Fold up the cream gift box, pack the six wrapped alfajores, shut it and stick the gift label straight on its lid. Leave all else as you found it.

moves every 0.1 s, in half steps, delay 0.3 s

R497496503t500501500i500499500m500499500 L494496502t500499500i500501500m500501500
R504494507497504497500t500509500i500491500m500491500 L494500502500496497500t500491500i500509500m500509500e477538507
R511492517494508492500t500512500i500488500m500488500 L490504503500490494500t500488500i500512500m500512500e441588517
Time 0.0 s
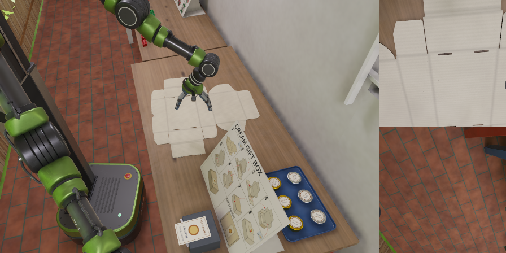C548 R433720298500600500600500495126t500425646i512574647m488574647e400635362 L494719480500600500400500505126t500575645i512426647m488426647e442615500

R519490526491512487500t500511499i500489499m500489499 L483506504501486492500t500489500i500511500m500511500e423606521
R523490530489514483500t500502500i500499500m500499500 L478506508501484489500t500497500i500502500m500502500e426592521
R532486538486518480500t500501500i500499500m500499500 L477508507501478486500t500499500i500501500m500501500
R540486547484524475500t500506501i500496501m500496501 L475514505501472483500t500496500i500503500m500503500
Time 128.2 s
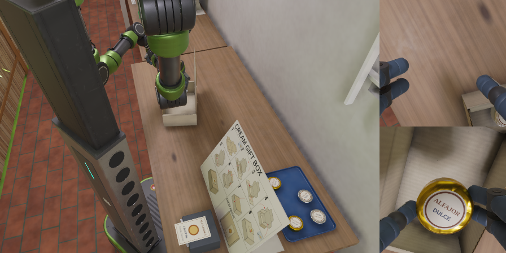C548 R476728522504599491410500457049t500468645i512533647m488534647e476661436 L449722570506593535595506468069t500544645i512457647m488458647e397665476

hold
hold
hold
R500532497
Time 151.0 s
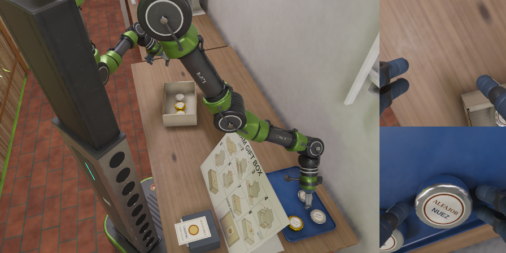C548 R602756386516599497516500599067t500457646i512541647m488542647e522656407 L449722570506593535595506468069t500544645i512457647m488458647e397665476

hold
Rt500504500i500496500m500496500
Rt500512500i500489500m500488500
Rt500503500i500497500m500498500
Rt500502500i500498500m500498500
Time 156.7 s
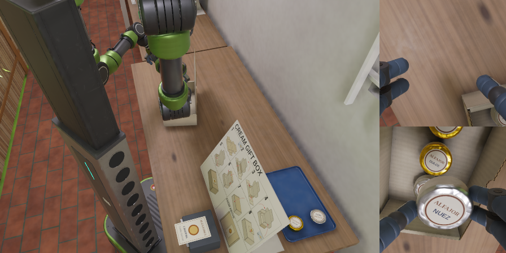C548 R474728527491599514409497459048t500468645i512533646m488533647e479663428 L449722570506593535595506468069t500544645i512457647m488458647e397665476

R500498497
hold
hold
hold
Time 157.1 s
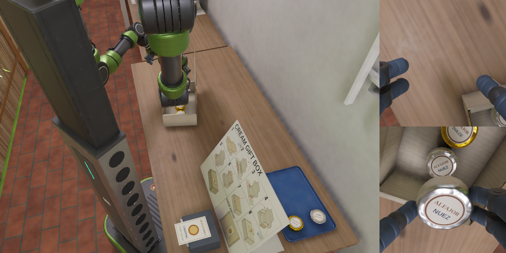C548 R476728539492599513415500448048t500468645i512533646m488533647e478660437 L449722570506593535595506468069t500544645i512457647m488458647e397665476

R500500497
hold
R502500496
hold
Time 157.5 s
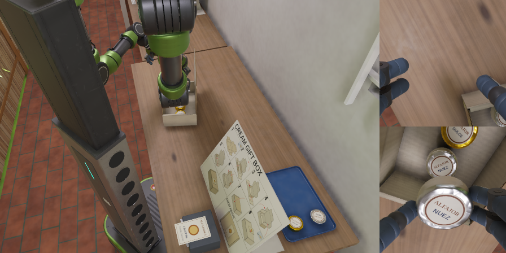C548 R476728539492599514415500448048t500468645i512533646m488533647e478660437 L449722570506593535595506468069t500544645i512457647m488458647e397665476

hold
R500538497
R502576499
R502602496499500498500
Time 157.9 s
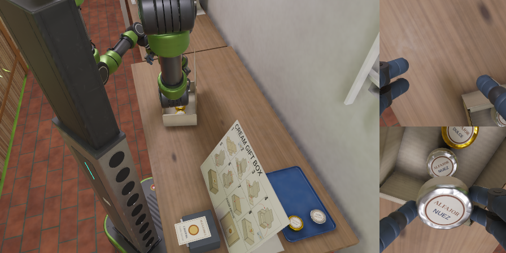C548 R476728539492599514415500448048t500468645i512533646m488533647e478660437 L449722570506593535595506468069t500544645i512457647m488458647e397665476

R503600497
R502582496
R502558496
R500530497
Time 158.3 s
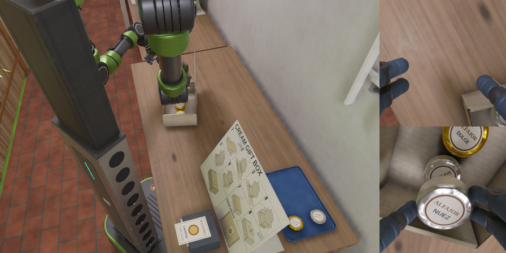C548 R476741539492599513414500448048t500468645i512533646m488533647e478659440 L449722570506593535595506468069t500544645i512457647m488458647e397665476

R500512497
hold
hold
hold
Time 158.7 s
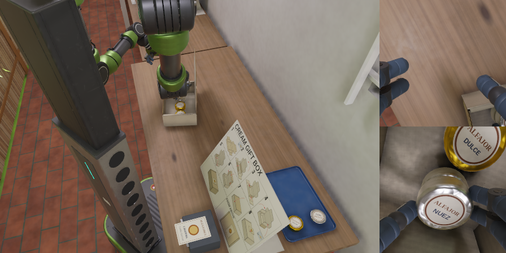C548 R476751539492599513415500448048t500468645i512533646m488533647e477657445 L449722570506593535595506468069t500544645i512457647m488458647e397665476

hold
Rt500508499i500493499m500493499
Rt500503500i500497500m500498500
R500498497t500499500i500501500m500501500
Rt500498500i500502500m500502500
Rt500497500i500503500m500503500
Rt500496500i500504500m500504500
Rt500492500i500506500m500506500
Rt500494500
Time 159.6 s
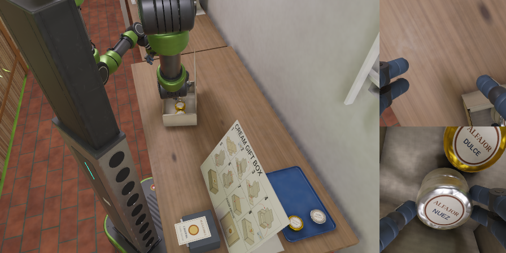C548 R476751538492599513415500448053t500465646i512535647m488535647e477657445 L449722570506593535595506468069t500544645i512457647m488458647e397665476

hold
hold
hold
hold
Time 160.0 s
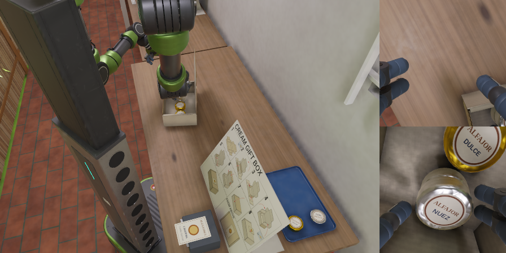C548 R476751538492599513415500448066t500458646i512541647m488541647e477657445 L449722570506593535595506468069t500544645i512457647m488458647e397665476

R500488497
R500450497
R499406496
R499382483501502502500
R496386461501504504500
R492424423501506507500
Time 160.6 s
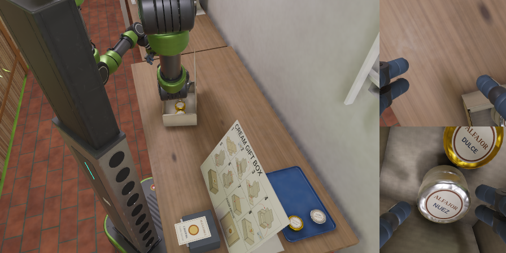C548 R477746539492599513414500448066t500458646i512541647m488541647e477658444 L449722570506593535595506468069t500544645i512457647m488458647e397665476

R487464390502510512500
R485492365502512514500
R484500358502512514500
R486500357500512516500
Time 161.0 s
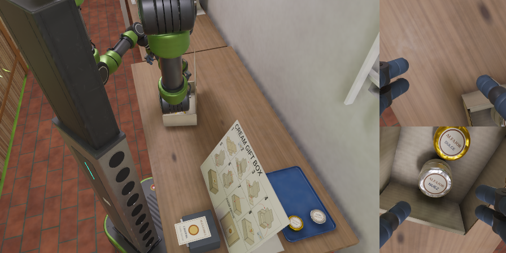C548 R475729531490598515413498450066t500458646i512541647m488541647e479662432 L449722570506593535595506468069t500544645i512457647m488458647e397665476

R487500359500510516500
R488502360499510517500
R491502360497512518500
R500502361497514518500
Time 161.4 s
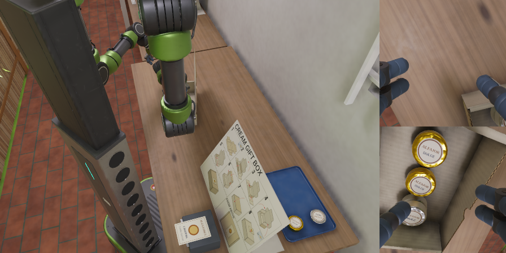C548 R472729504482597517410490458066t500458646i512541647m488541647e483665402 L449722570506593535595506468069t500544645i512457647m488458647e397665476

R511500362496514517500
R537498371495514512500
R563496386492516506500
R592496416490516498500
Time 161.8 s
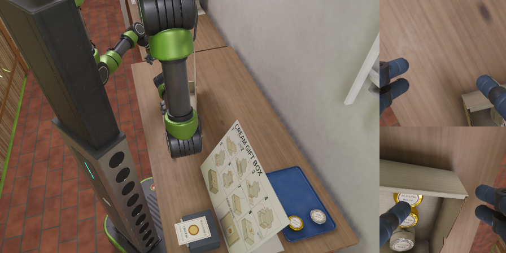C548 R471729483474595518409482464066t500458646i512541647m488541647e487662386 L449722570506593535595506468069t500544645i512457647m488458647e397665476

R612500446487516490500
R628508475484514487500
R633516492480512486500
R637524507478512487500
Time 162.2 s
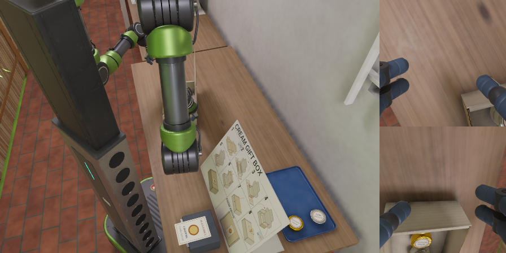C548 R482729464472595516406477473066t500458646i512541647m488541647e485656367 L449721570506593535595506468069t500544645i512457647m488458647e397665476

R638526514475510490500
R639526518475510495500
R639522515476512500500
R640514504480514501500
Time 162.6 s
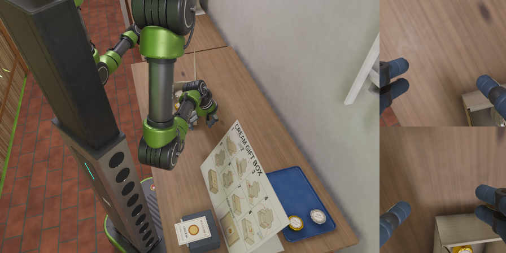C548 R508732463480598506403481484066t500458646i512541647m488541647e470659378 L449722570506593535595506468069t500544645i512457647m488458647e397665476

R639506487483516501500
R631498462489518499500
R620494437492522497500
R606490412496524495500
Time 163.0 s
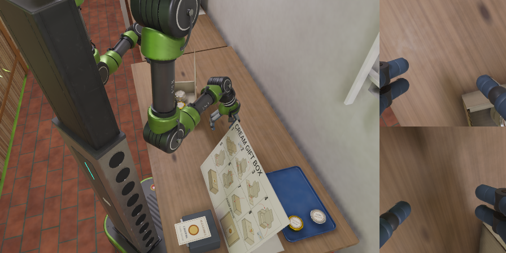C548 R529735463478598496403478493066t500458646i512541647m488541647e472663394 L449722570506593535595506468069t500544645i512457647m488458647e397665476

R595488398499526493500
R584488389501526489500
R577490384500528487500
R573492380500528487500
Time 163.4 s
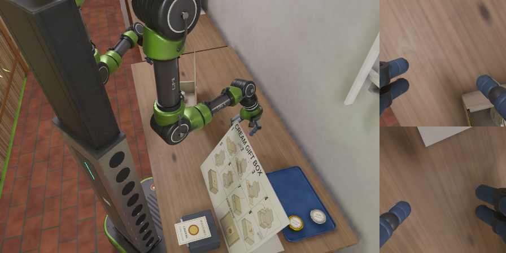C548 R549735452478597495403478507066t500458646i512541647m488541647e476665403 L449722570506593535595506468069t500544645i512457647m488458647e397665476

R572494378498528488500
R573496380498528488500
R575498381497528490500
R577500381497528490500
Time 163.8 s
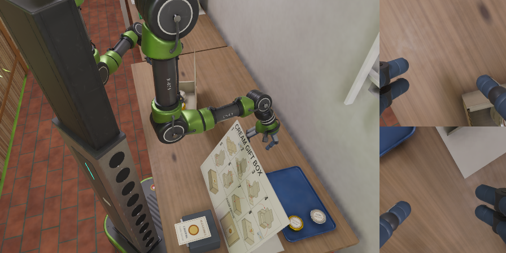C548 R564733429484599500404485525066t500458646i512541647m488541647e475665406 L449722570506593535595506468069t500544645i512457647m488458647e397665476

R579502383498528491500
R579504383498528491500
R577504381498528491500
R577504381497526490500
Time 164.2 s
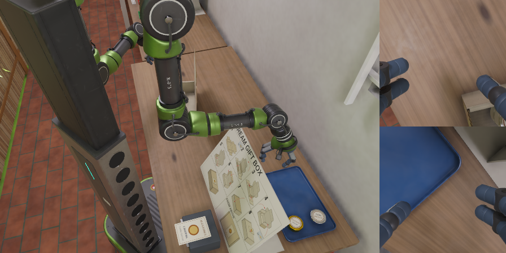C548 R575733411489599501409489539066t500458646i512541647m488541647e479665408 L449722570506593535595506468069t500544645i512457647m488458647e397665476

R576504383498526488500
R575502381498528488500
R573500380501528489500
R571498377501528489500
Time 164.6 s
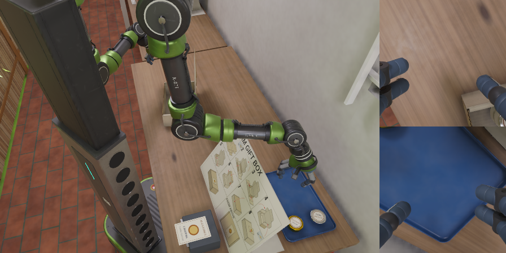C548 R588734391494600503416493554066t500458646i512541647m488541647e490665407 L449722570506593535595506468069t500544645i512457647m488458647e397665476

R563498383501526489500
R542498417498518491500
R519496458498510494500
hold
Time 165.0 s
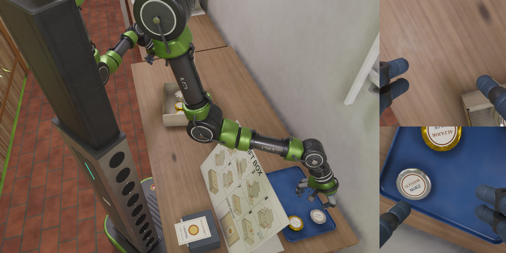C548 R602735367501600504427498569066t500458646i512541647m488541647e507661401 L449722570506593535595506468069t500544645i512457647m488458647e397665476

hold
hold
R498498501500500500500
hold
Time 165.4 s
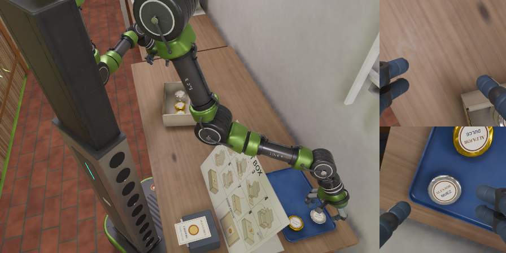C548 R605735361504600503430500572066t500458646i512541647m488541647e510660399 L449722570506593535595506468069t500544645i512457647m488458647e397665476

R505520506
R516556515
R521582522
R518588521
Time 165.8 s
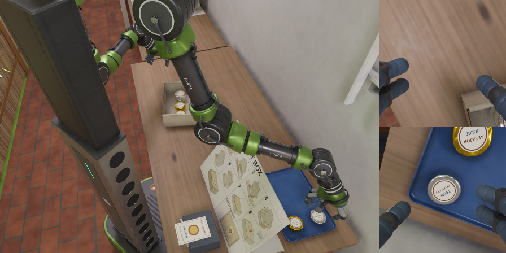C548 R605736362504600503430500572066t500458646i512541647m488541647e510660399 L449721570506593535595506468069t500544645i512457647m488458647e397665476

R510580515
R502566506
R498546501
hold
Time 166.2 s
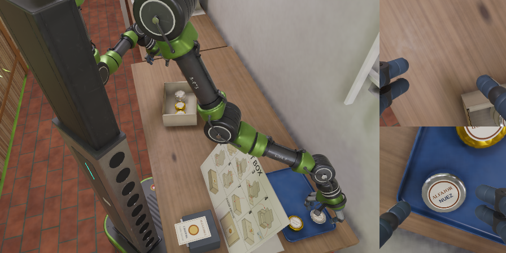C548 R608750365503600503430500572066t500458646i512541647m488541647e519657397 L449722570506593535595506468069t500544645i512457647m488458647e397665476

hold
R497500500500500500500
hold
hold
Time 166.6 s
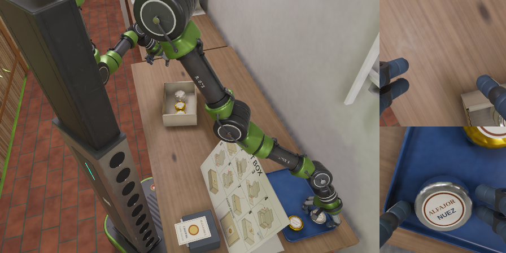C548 R609756365504600503430500572066t500458646i512541647m488541647e524655396 L449721570506593535595506468069t500544645i512457647m488458647e397665476

hold
hold
R497496500
R496494501
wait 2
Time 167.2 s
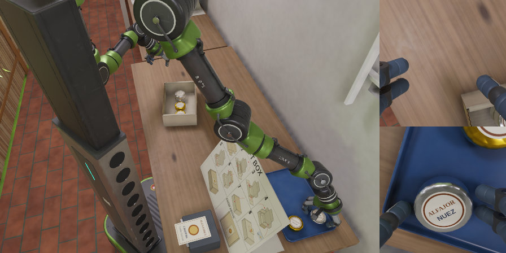C548 R609757365504600503430500572066t500458646i512541647m488541647e524654396 L449722570506593535595506468069t500544645i512457647m488458647e397665476

hold
hold
Rt500508500i500492500m500492500
Rt500502500i500499500m500499500
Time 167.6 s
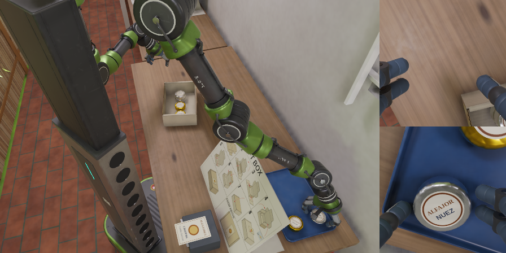C548 R608756366504600503430500572066t500458646i512541647m488541647e523655396 L449722570506593535595506468069t500544645i512457647m488458647e397665476

Rt500506500i500496500m500496500
Rt500505500i500495500m500495500
Ri500495500m500495500
Rt500505500i500495500m500495500
Rt500502500i500499500m500499500
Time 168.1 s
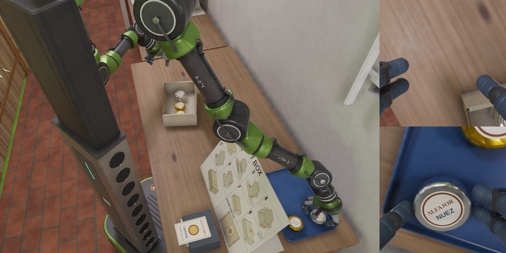C548 R608756366504600503430500572057t500463646i512537647m488537647e523655396 L449722570506593535595506468069t500544645i512457647m488458647e397665476

Rt500506498i500496499m500496499
Rt500510498i500493499m500493499
Rt500511497i500491498m500491498
R499476498t500511498i500490499
R499436498m500490499
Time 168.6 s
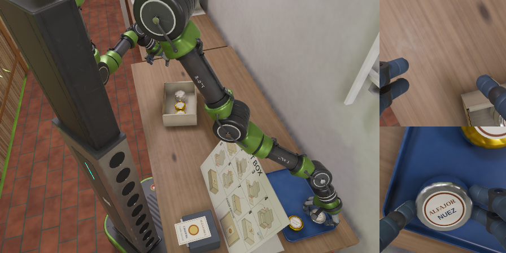C548 R608756366504600503430500572050t500467645i512534647m488534647e523655396 L449722570506593535595506468069t500544645i512457647m488458647e397665476

R492408515501498502500
R480402541500494503500
R466420571498490507500
R454446597497486508500
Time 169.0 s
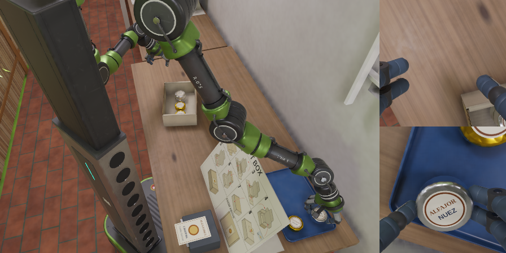C548 R609750365504600503430500572048t500468645i512534647m488533647e521656397 L449721570506593535595506468069t500544645i512457647m488458647e397665476

R444466613495484510500
R438476619495482510500
R433478615495482507500
R427480612497482503500
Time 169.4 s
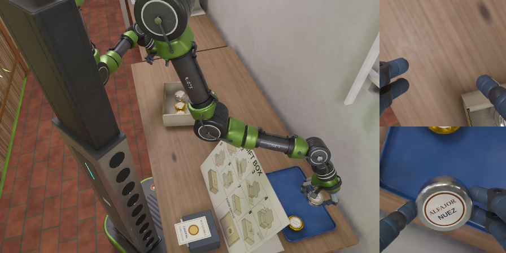C548 R603738378500600502426499567048t500468645i512533647m488533647e509661403 L449722570506593535595506468069t500544645i512457647m488458647e397665476

R423482610498482501500
R420484610500482500500
R420486610500480500500
R422490612500478500500
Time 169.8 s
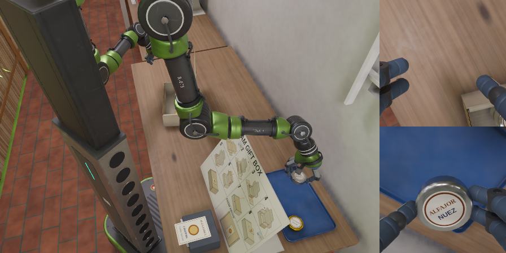C548 R590734401497600498418499558048t500468645i512533647m488533647e492665409 L449722570506593535595506468069t500544645i512457647m488458647e397665476

R423492610501478502500
R424496612500478503500
R429500614500478506500
R430506615497478508500
